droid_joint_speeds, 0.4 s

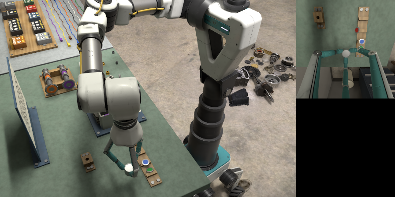R joints 104 1 -102 67 -76 83 105, 541 160 73, 0 0 -100, -77 64 0, 24, tips 0 -17 199, 17 10 199, -17 10 200. Torso joints 330. Camera 760 571 777, -42 -60 -68, -82 57 0

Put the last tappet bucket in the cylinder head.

[0.19, 0.54, 0.00, 0.61, 0.05, 0.04, 0.03, 0.94, 0.000, 0.000, 0.000, 0.000, 0.000, 0.000, 0.000, 0.000, 0.000, 0.000]
